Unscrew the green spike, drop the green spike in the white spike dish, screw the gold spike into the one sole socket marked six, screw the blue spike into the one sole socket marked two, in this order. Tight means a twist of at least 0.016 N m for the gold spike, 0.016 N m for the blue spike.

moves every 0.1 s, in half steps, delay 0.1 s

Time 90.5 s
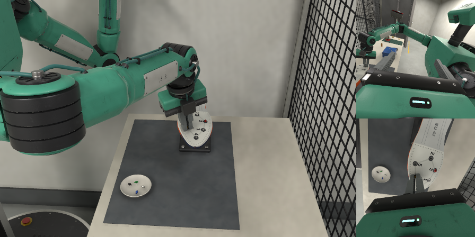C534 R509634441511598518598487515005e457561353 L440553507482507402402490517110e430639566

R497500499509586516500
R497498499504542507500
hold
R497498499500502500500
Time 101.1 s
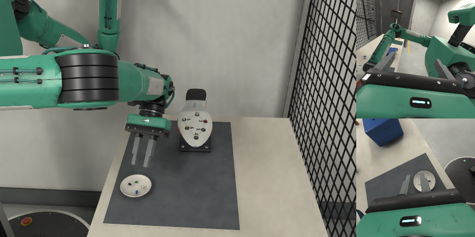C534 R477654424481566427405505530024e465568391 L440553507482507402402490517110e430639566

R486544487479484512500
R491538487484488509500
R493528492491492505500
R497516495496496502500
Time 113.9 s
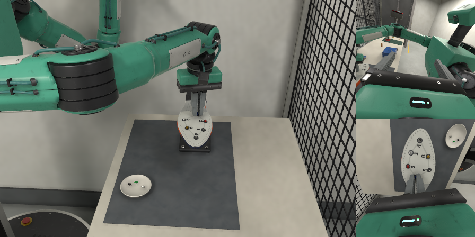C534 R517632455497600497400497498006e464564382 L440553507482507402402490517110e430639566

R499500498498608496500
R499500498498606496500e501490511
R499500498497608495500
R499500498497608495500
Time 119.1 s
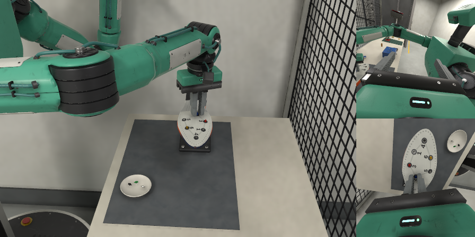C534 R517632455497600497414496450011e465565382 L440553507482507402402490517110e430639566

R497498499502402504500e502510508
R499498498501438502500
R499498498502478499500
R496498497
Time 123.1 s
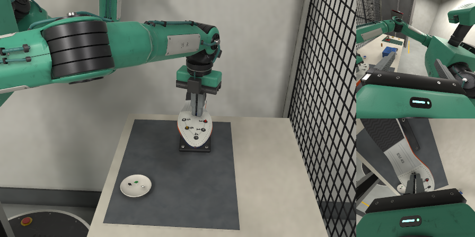C534 R517632455497600496593502463005e463553386 L440553507482507402402490517110e430639566

R497498499500500500515
R497498499500500500507
hold
hold
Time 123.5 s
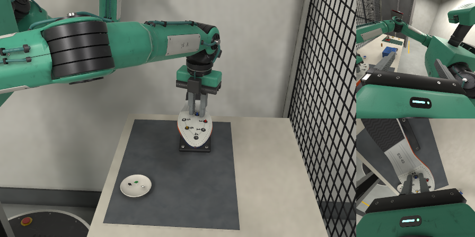C534 R517632456497600496593502463012e463553386 L440553507482507402402490517110e430639566

R498500496500492500500
R498498496501454502500e501508502
R498498496502412504500
R499498498504390503500e504516498
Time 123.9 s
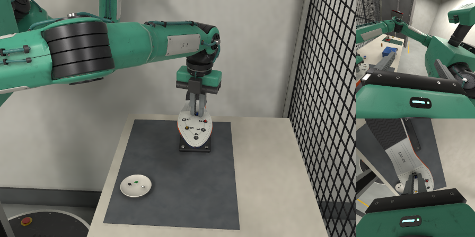C534 R517632455497600496599503484012e463554386 L440553507482507402402490517110e430639566

R497500499505386504500
R496498497503386505500
R498498496503386505500e503522496
R499498498504386503500
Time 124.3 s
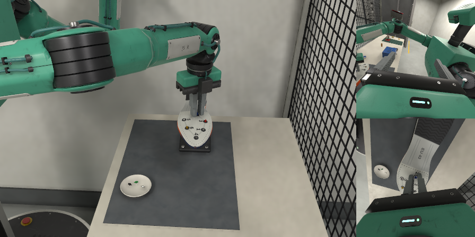C534 R517632455497600496578505562012e464558384 L440553507482507402402490517110e430639566

R497498499504386503500e501512497
R496498497503386505500
R499498498503388505500
R499500498505386504500e503516501
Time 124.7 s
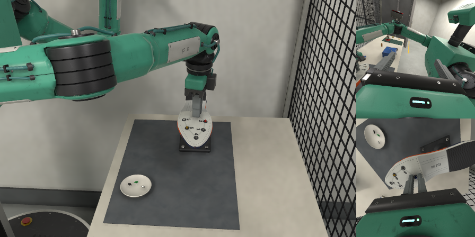C534 R517632455497600497506504600012e464561383 L440553507482507402402490517110e430639566

R497498499504388503500
R496498497502388504500
R496500497502386504500e502514504
R499498498504384503500
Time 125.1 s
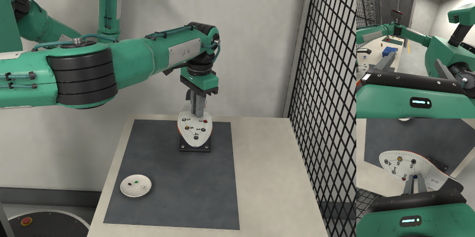C534 R517632455497600497430500572012e464563382 L440553507482507402402490517110e430639566

R497498499504388503500
R497498499503388505500e500510504
R499498498503386505500
R497498499504386503500
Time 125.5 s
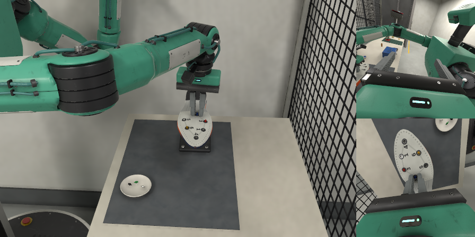C534 R517632455496600497400496497012e465565382 L440553507482507402402490517110e430639566

R496498497504386503500e502508504
R496498497502384504500
R499498498502386504500
R497498499505388504500e502510504
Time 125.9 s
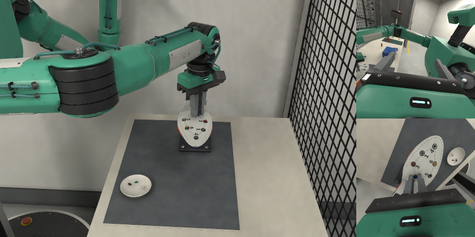C534 R517632455497600496436495423012e465567382 L440553507482507402402490517110e431639566

R498498496505386504500
R496498497504386503500
R497500499504388503500e500506504
R499498498502388504500
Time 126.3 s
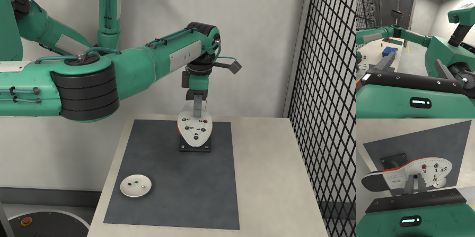C534 R516632455497600497514497401012e465568381 L440553507482507402402490517110e430639566

R499498498502396504500
R497498499502434504500
R496498497501474502500
hold
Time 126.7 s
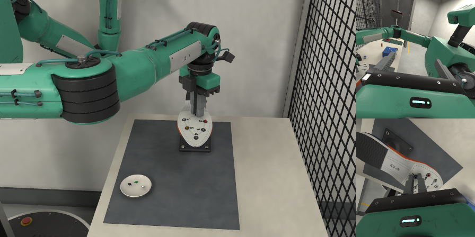C534 R517632455496600496568500426012e465569382 L440553507482507402402490517110e431639566

hold
R498498496502502499489
hold
hold
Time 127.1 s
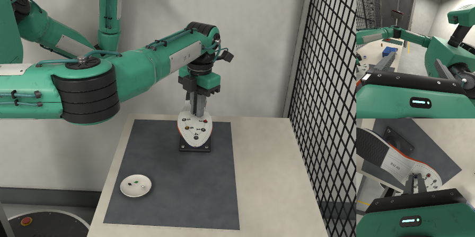C534 R517632455497600497568500427006e465570381 L440553507482507402402490517110e431639566

R497498499
R497498499499508498500
R497498499499546498500e501496506
R497498499498588496500
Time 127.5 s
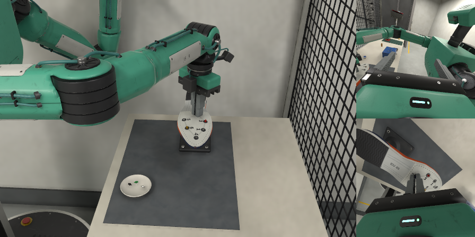C534 R517632455497600497563499423005e465569381 L440553507482507402402490517110e430639566

R497498499496608497500e499494507
R497498499496612497500
R497498499497612495500e500494504
R497498499497614495500
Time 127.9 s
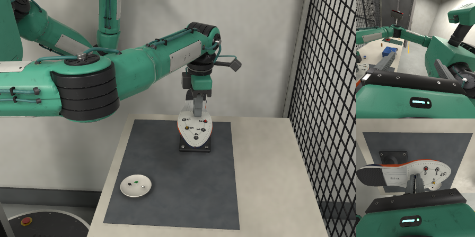C534 R517632455496600497490496401005e465568382 L440553507482507402402490517110e430639566

R497498499497614495500e499496503
R497498499498614496500
R497498499498614496500e501494506
R497498499496612497500
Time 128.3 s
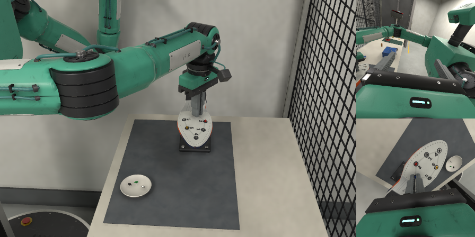C534 R517632455497600497420496440005e465566381 L440553507482507402402490517110e430639566

R497498499495614496500e499492507
R497498499497614495500
R497500499497614495500e498490505
R497500499498612496500
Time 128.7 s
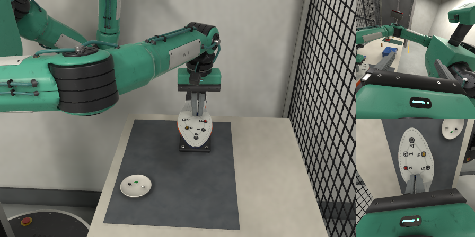C534 R517632455497600497402498519005e465564382 L440553507482507402402490517110e430639566

R497500499498614496500e499490507
R497500499498616496500
R497500499495612496500
R497500499495614496500e499490510
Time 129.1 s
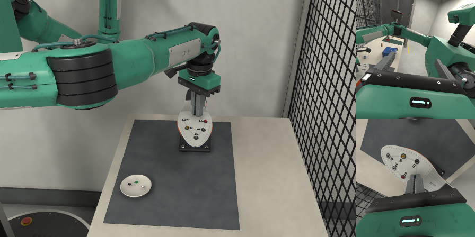C534 R517632455497600497449501586005e464562383 L440553507482507402402490517110e430639566

R497500499498612496500
R497500499498614496500
R497500499497614495500e498492505
R497500499497614495500
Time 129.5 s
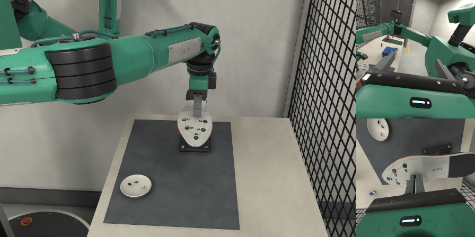C534 R517632455497600497529504596005e464559384 L440553507482507402402490517110e430639566

R497500499497612495500e499488510
R496500497497614495500
R496500497497614495500e499486510
R496500497498614496500
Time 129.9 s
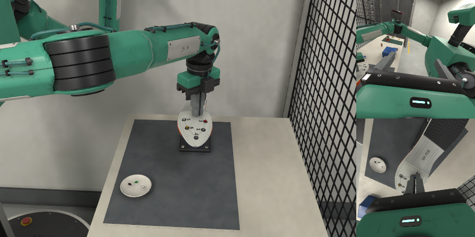C534 R517632455497600496590504543005e464556385 L440553507482507402402490517110e430639566

R496500497498614496500e499488510
R497500499496604497500
R497500499496568497500
R496500497499526498500
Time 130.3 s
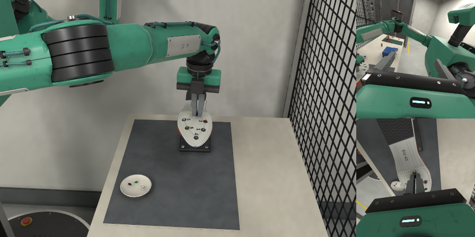C534 R517632455496600496595502468005e463553386 L440553507482507402402490517110e430639566

hold
R496500497500500500500
hold
hold
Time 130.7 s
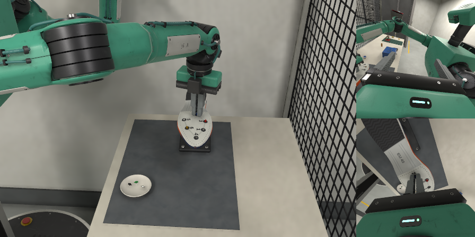C534 R517632455497600497593502463005e463553386 L440553507482507402402490517110e430639566

R496500497500498500514
R496500497500498500507
hold
hold
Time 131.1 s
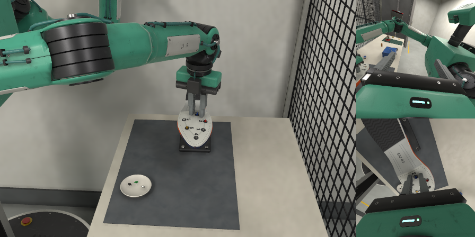C534 R517633455497600497593502463012e463553386 L440553507482507402402490517110e430639566

R497500499500500500497
hold
R497500499501474502500
R497498499501430502500e503514501
R497500499502398504494e503516501
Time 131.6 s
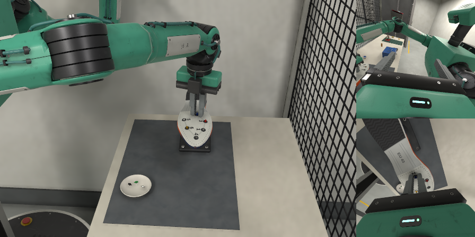C534 R517632455497600497597503476008e463554385 L440553507482507402402490517110e430639566

R498500496505386504503
R496500497505384504500e503520494
R498498496503386505500
R499498498502386504500e503518501
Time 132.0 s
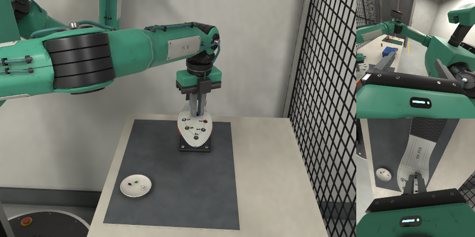C534 R517632455497600497583504555011e464557384 L440553507482507402402490517110e430639566

R499498498504388503500
R497498499505386504500e502514499
R498498496503386505500
R499498498502386504500
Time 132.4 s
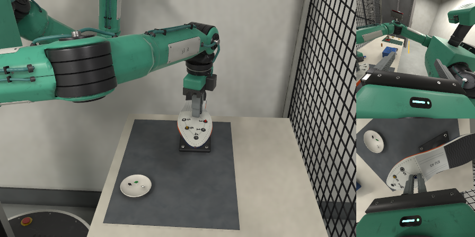C534 R517632455497600497516503599011e464560383 L440553507482507402402490517110e430639566

R497498499502386504500e501514502
R497498499503384505500
R496498497503386505500e502512504
R496498497505386504500
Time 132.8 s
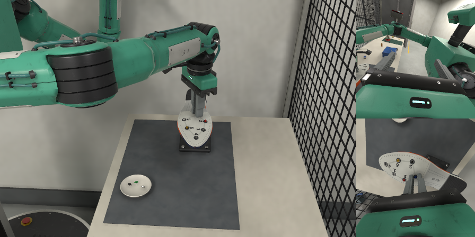C534 R517632455497600497438500578011e464563382 L440553507482507402402490517110e430639566

R497498499504386503500
R497500499504386503500e502512504
R499498498502386504500
R498498496502386504500
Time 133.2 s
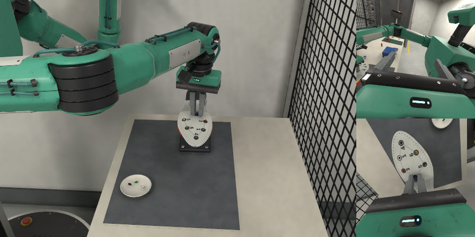C534 R517632455497600497400497506011e465565382 L440553507482507402402490517110e430639566

R496498497505388504500e503508505
R496498497505386504500
R499498498504386503500
R497498499502386504500e501512506
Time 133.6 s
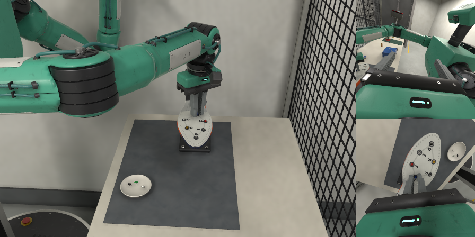C534 R517632455496600497429495430011e465567381 L440553507482507402402490517110e430639566

R499498498502386504500
R497498499505386504500e500504504
R496500497505386504500
R496498497504386503500
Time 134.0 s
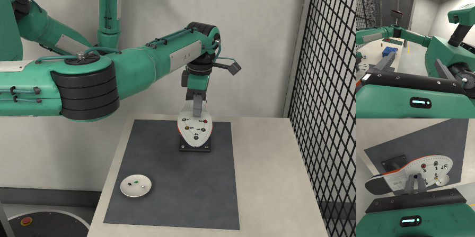C534 R517632455496600497504497400011e465568382 L440553507482507402402490517110e431639566

R497498499504386503500e501512502
R498500496502412504500
R498500496501454502500
hold
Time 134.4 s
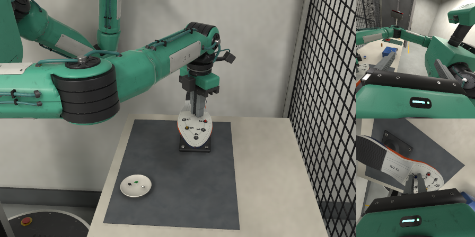C534 R517632455496600496567500426011e465569381 L440553507482507402402490517110e430639566

hold
hold
R497500499500502500489
hold
hold
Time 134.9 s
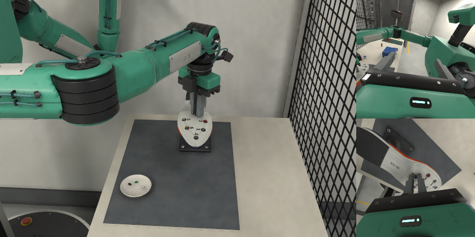C534 R517632455497600496569499427006e465569381 L440553507482507402402490517110e430639566

R497500499
R497500499499526498500
R497500499498570496500e499496503
R497500499498602496500
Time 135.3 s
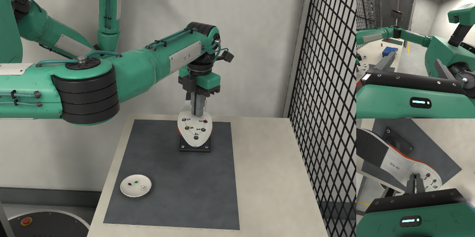C534 R517632455497600496558499419006e465569381 L440553507482507402402490517110e430639566

R497500499498612496500e499496503
R497500499497614495500
R497500499497614495500e501496506
R497500499497616495500
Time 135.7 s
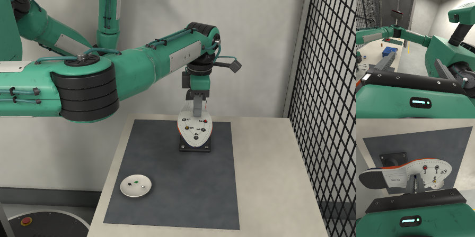C534 R517632455497600497481496402006e465568381 L440553507482507402402490517110e430639566

R497500499498614496500e501496506
R497500499498612496500
R497500499496612497500e498494505
R497500499496614497500
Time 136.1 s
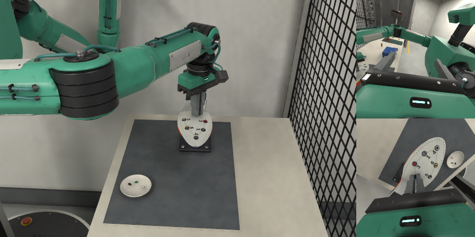C534 R517632455497600497415496448006e465566382 L440553507482507402402490517110e430639565

R497500499496616497500e498494505
R497500499497614495500
R497500499497614495500e500488509
R496500497495614496500
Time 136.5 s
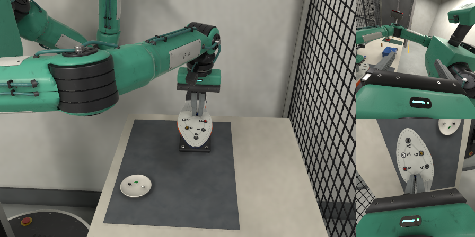C534 R517632455497600497404498528006e464564382 L440553507482507402402490517110e430639566

R496500497495614496500
R497500499498614496500e500496504
R497500499498614496500
R497500499497614495500e499492507
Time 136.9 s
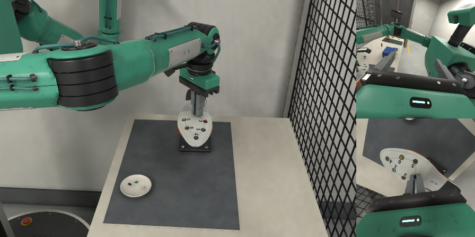C534 R517632455497600497457501590006e464562382 L440553507482507402402490517110e430639566

R497500499497612495500
R497500499497614495500e498486508
R496500497498614496500
R496500497496614497500
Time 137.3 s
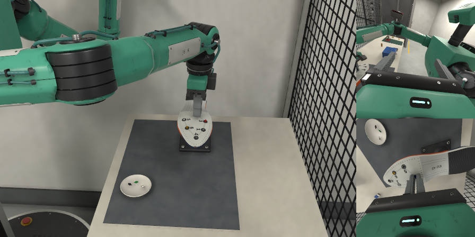C534 R517632455497600497538504592006e464559383 L440553507482507402402490517110e430639566

R496500497496614497500e500490512
R497500499495614496500
R497500499497614495500
R497500499497614495500e499488510
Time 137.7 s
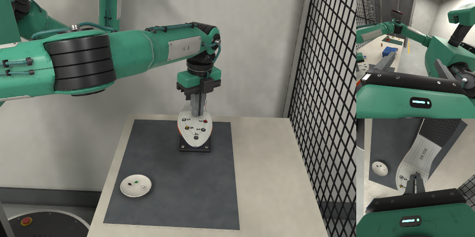C534 R517632455497600496594504534006e464557385 L440553507482507402402490517110e430639566

R496500497497614495500
R496500497496588497500
R497500499499546498500
hold
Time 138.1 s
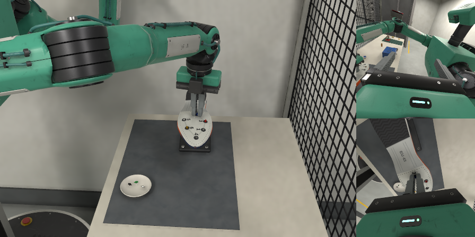C534 R517632455496600497594502465006e463554385 L440553507482507402402490517110e430639566

hold
hold
R497498499500500500500
hold
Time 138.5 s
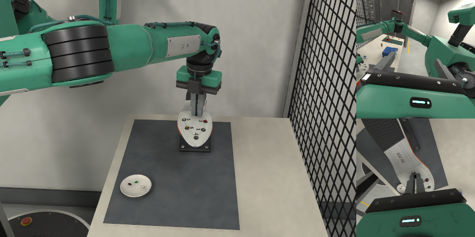C534 R517632455497600497593502463006e463554385 L440553507482507402402490517110e430639566

hold
hold
R497498499500500500500
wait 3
R497498499500500500515
R497498499500500500505
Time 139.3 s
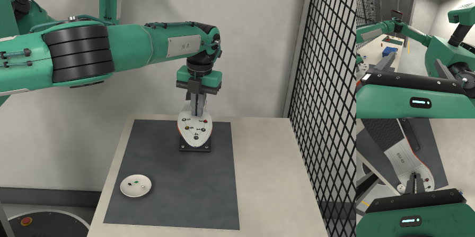C534 R517632455496600497593502463006e463554386 L440553507482507402402490517110e430639566

hold
R498498496500470500500
R498500496503424501500
R498500496504396503500e503516496
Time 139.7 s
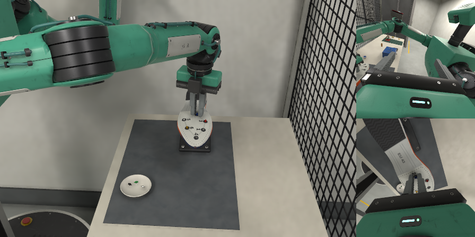C534 R517632455497600496598502478011e464556385 L440553507482507402402490517110e430639566

R498500496503388505500
R496498497503386505500
R499498498505386504500e503520496
R498498496504386503500
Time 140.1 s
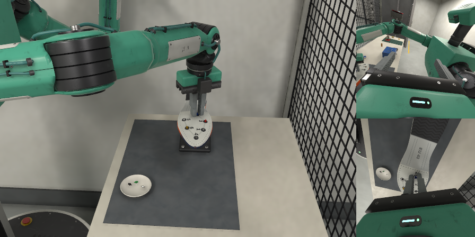C534 R517632455497600497583505556011e464559383 L440553507482507402402490517110e430639566

R496498497502386504500e501512502
R497500499502386504500
R498498501502388504500
R499498498503388505500e501512502
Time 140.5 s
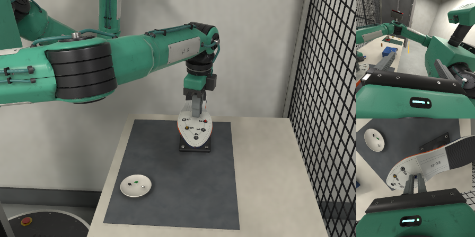C534 R517632455497600497514504599011e464562383 L440553507482507402402490517110e430639566

R498498496503386505500
R496498497505386504500
R496500497504388503500e503514501
R497500499504386503500
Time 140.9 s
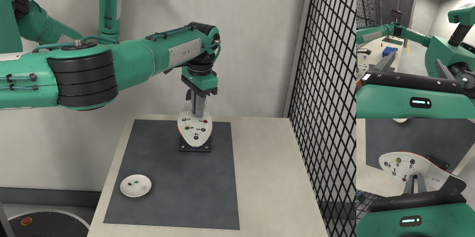C534 R517632455497600497437500577011e464564382 L440553507482507402402490517110e430639566

R497500499502386504500
R496500497503386505500e502510508
R499500498503388505500
R499500498504416503500
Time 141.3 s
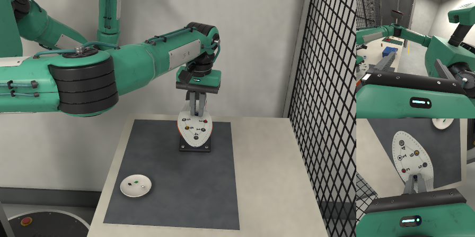C534 R517632455496600497400497505011e465565382 L440554507482507402402490517110e431639566

R497500499502460499500
R496500497500490500500
hold
hold
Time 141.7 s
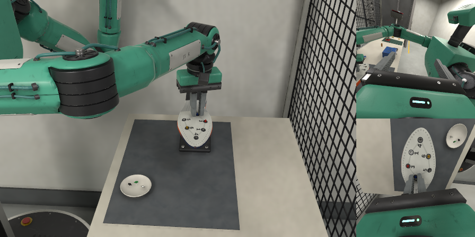C534 R517632455497600497403496477011e465566382 L440553507482507402402490517110e431639566

R496500497500502500489
hold
hold
hold
